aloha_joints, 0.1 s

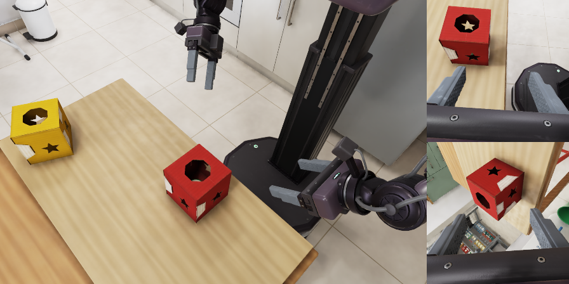R joints 26 83 -90 134 18 -19 163, 349 -147 963, 62 51 -60, -70 -1 -72, 80. L joints 32 67 -49 100 -60 24 24, 421 188 983, 0 -77 -64, -100 1 0, 80. Torso joints 845. Base. Camera 763 289 1495, -45 -41 -79, -72 70 5
[0.564, 1.165, -0.859, 1.751, -1.041, 0.426, 0.416, 0.73, 0.448, 1.441, -1.570, 2.341, 0.315, -0.325, 2.847, 0.73, 0.845, 0.000, 0.000, 0.000]

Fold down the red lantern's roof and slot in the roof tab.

[0.566, 1.163, -0.859, 1.751, -1.042, 0.425, 0.416, 0.73, 0.448, 1.437, -1.570, 2.339, 0.316, -0.328, 2.846, 0.73, 0.845, 0.000, 0.000, 0.000]
